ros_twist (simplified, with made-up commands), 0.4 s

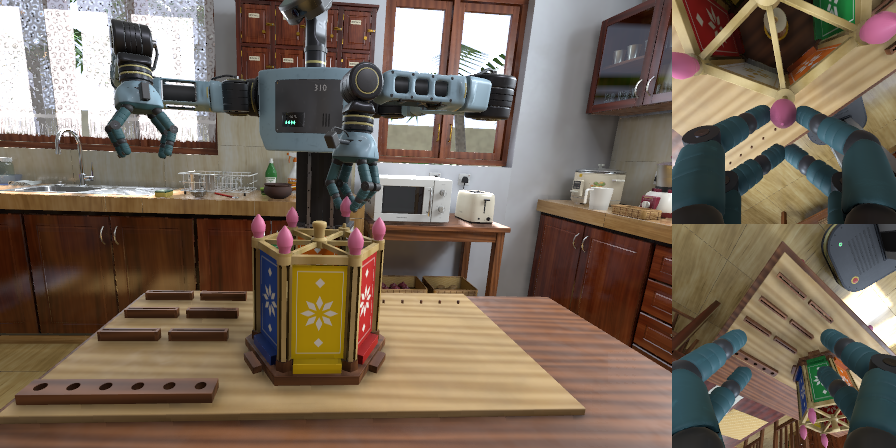R 446 -258 342, 9 14 -99, -82 57 0, 60, tips 19 -38 131, 19 38 131, -19 38 131, -19 -38 131. L 424 178 256, 5 -2 -100, -42 -91 0, 17, tips 18 16 131, 19 -17 131, -19 -5 127, -19 7 127. Base. Camera 1070 273 347, -96 -18 -20, -20 98 4

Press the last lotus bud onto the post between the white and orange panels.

right_twist: {linear: {x: -0.001, y: 0.000, z: 0.001}, angular: {x: 0.00, y: 0.00, z: 0.00}}
right_gripper: {position: 0.061}
right_thumb: {thumb_x: 0.000, thumb_y: 0.000, thumb_z: 0.000}
right_index: {index_x: 0.000, index_y: 0.000, index_z: 0.000}
right_middle: {middle_x: 0.000, middle_y: 0.000, middle_z: 0.000}
right_ring: {ring_x: 0.000, ring_y: 0.000, ring_z: 0.000}
left_twist: {linear: {x: -0.001, y: 0.000, z: -0.001}, angular: {x: 0.00, y: 0.00, z: 0.00}}
left_gripper: {position: 0.003}
left_thumb: {thumb_x: 0.000, thumb_y: 0.000, thumb_z: 0.000}
left_index: {index_x: 0.000, index_y: 0.000, index_z: 0.000}
left_middle: {middle_x: 0.000, middle_y: 0.000, middle_z: 0.000}
left_ring: {ring_x: 0.000, ring_y: 0.000, ring_z: 0.000}
cmd_vel: {linear: {x: 0.000, y: 0.000}, angular: {z: 0.000}}
